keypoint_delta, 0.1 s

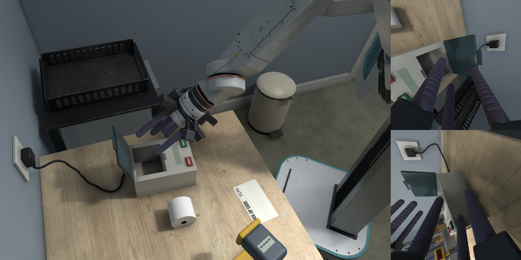R -39 740 606, -64 41 -64, -29 65 70, 50. L -82 638 509, -71 68 -19, -66 -73 -17, 58. Camera 1694, 4 76 65, 100 -5 0

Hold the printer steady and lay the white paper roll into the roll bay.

R501503500498508503501501498 L485504497499499501498500501
